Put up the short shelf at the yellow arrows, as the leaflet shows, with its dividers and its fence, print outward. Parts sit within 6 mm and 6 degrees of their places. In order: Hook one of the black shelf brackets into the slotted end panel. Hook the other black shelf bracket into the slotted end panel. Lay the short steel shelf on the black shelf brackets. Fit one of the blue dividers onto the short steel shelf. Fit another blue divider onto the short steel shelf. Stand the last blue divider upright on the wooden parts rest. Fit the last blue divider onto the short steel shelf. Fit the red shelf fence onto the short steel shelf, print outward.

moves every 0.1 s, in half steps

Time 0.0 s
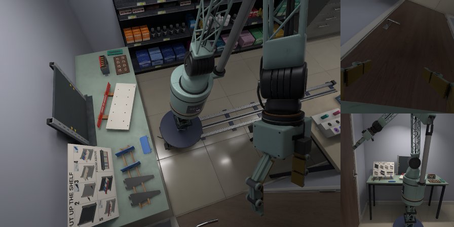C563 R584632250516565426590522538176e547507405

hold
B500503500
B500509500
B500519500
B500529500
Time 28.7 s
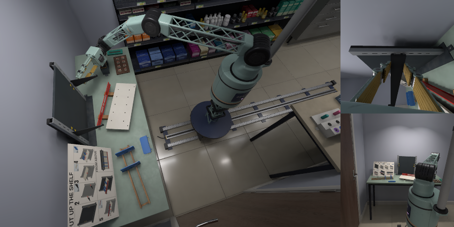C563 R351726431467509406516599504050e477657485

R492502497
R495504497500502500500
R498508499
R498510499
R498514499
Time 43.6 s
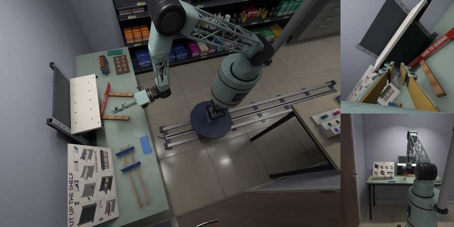C563 R417732371409529469507583556025e499591400

R524520449538486489500
R524520449535486490500
R525522447535484490500
R524522449535484490500
R525522450536482488500
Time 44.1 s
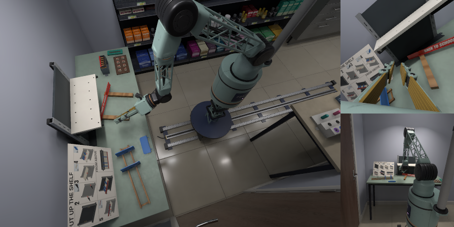C563 R423738358416545469503560580025e507584390

R527522448535482490500
R525520447535480490500
R525522447534480489500
R526522445531478489500
R526522445531476489500
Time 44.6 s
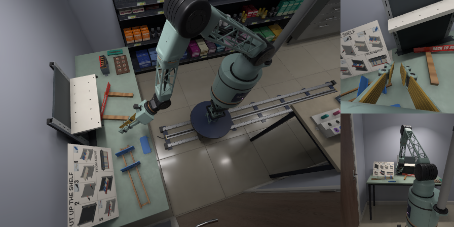C563 R430744344426560470490534594025e515578382

R524522444531476489500
R526522445530476491500
R529522445528474490500
R527524444528472490500
R526522445526472489500
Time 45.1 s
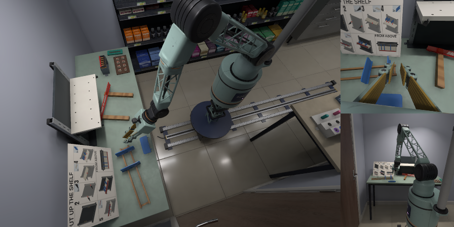C563 R436749331436572472472512595025e521576374

R524522449524472489500
R520518458518476490500
R516514468513482492500
R510508480506490494500
hold
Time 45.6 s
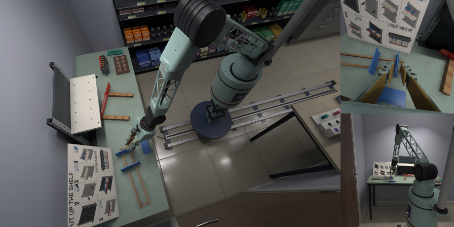C563 R441754321446580474456500590025e524577369

hold
hold
hold
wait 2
R500502500
hold
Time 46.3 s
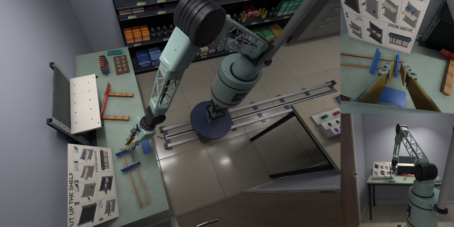C563 R441754321446580473456501590025e524577369

hold
hold
R492510497
R485522493
R476536489
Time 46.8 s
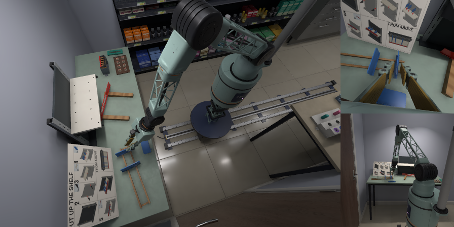C563 R439757320447580473456501590025e522579368

R473540487
R471544486
R471542486
R476534489501498503500
R484524492
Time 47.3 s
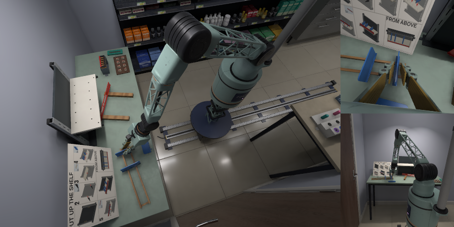C563 R432766317447580473455500590025e516590365

R493512496
hold
hold
R500500500500500500475
hold
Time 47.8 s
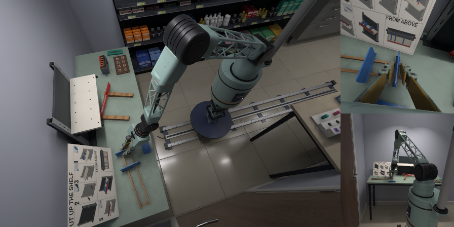C563 R431768316446580473455500589025e515592365

hold
hold
hold
hold
hold
hold
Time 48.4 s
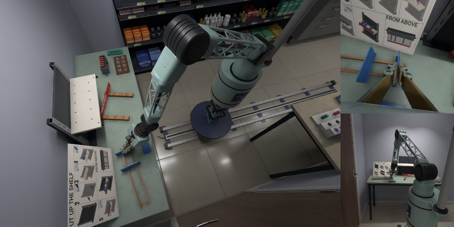C563 R431768316446580473455500589003e515592365

hold
hold
R500480500
R499460502
R501432506
R498414513501502498500
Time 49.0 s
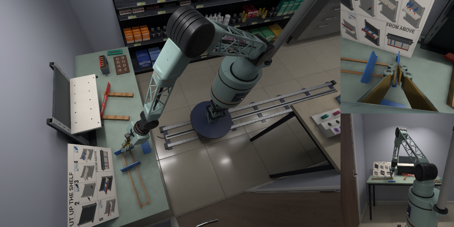C563 R431758317446580473455500589003e518586367

R496402528502502497500
R495400544502502494500
R495408563502504494500
R494416575502504494500
R492422583502504497500
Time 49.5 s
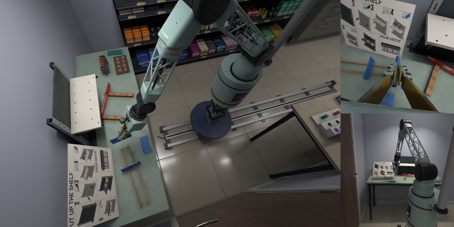C563 R430734331448582475457501590003e526566381

R491426587503506495500
R490426589503506495500
R486428588503506495500
R478430588501506496500
R469432587499506497500
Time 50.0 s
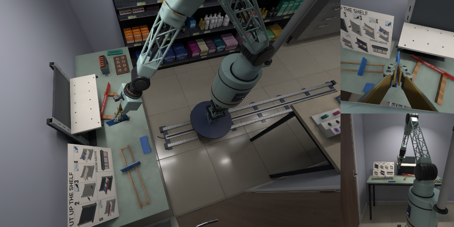C563 R426715352450584478462501592003e533551398

R459436588500506500500
R449442586500506500500
R438446581499506502500
R429452580499506502500
R419454566499506504500
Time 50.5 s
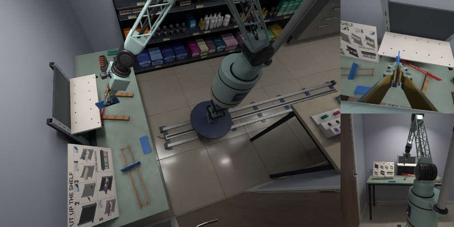C563 R413701371450584480466502594003e534545413

R414460563499506504500
R407466559500504507500
R403468554500504507500
R402468551500504507500
R404468549499504509500
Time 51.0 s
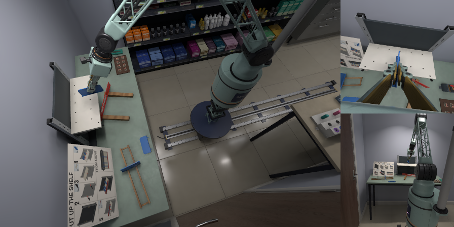C563 R387691387447583482469501595003e526550422

R401474550
R401486546499502509500
R413518539499502509500
R427548529
R451566513499502509500
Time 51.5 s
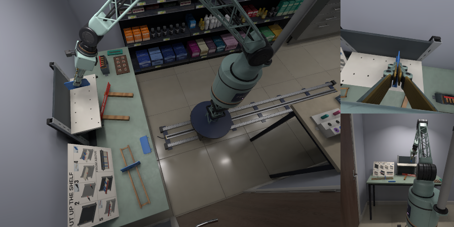C563 R365695398444581481470501595003e513562427

R475566503500502507500
R492550497
R498534496
R502518497
hold
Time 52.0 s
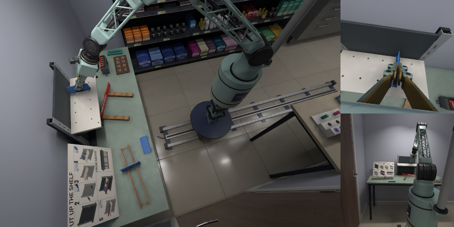C563 R363704398442579482471500596003e507569427

R503500499
hold
hold
hold
R500502500
R500508500
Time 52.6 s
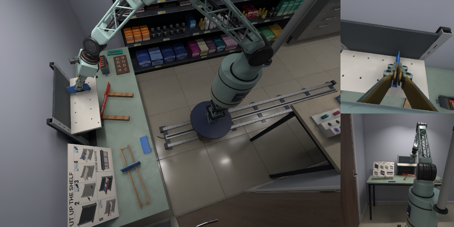C563 R363705398442579482471500596003e507569427

R499512502500498500500
R499512502
R500510500
R501510498
R500512500
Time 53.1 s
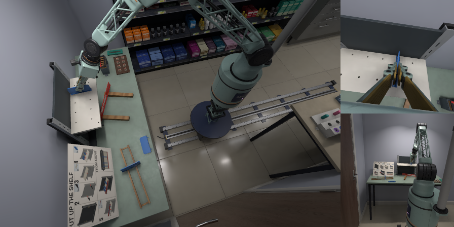C563 R363707398442579481470500595003e506570427

R500512500
R500512500
R500510500
hold
hold
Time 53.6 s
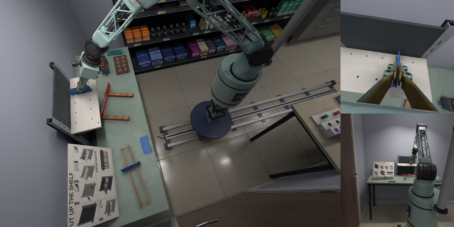C563 R363709398442579481470500595003e505571427

R500500500
hold
hold
hold
R500500500500500500520
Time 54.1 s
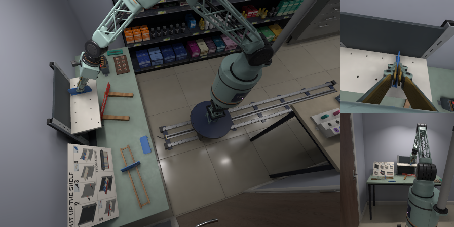C563 R363709398442579481470500595003e505571427

hold
hold
hold
R502498501
R512486503
